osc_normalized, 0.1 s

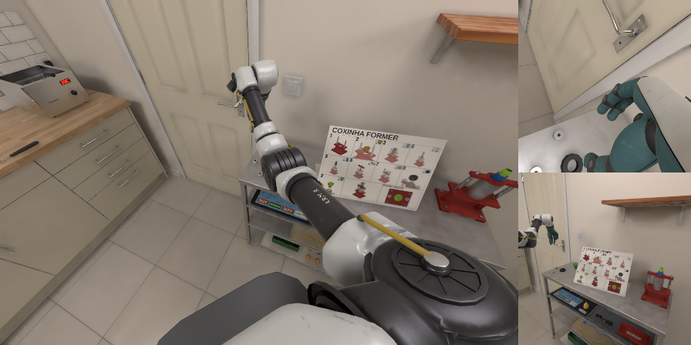R 673 -326 268, -11 2 -99, 98 -17 -12, 50, tips 15 14 124, 24 79 125, 6 79 125, -10 40 66, -21 39 60. Base. Head -27 48. Camera 64 -40 698, 59 -30 -75, -45 -89 0

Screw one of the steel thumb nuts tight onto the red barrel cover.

[-0.061, 0.011, -0.134, -0.004, -0.013, -0.001, -0.04, 0.000, 0.000, 0.000, 0.000, 0.000, 0.000, 0.000, 0.000, 0.000, 0.000, 0.000, 0.000, 0.000, 0.000, 0.000, 0.000, 0.000, 0.000, 0.000, 0.000]
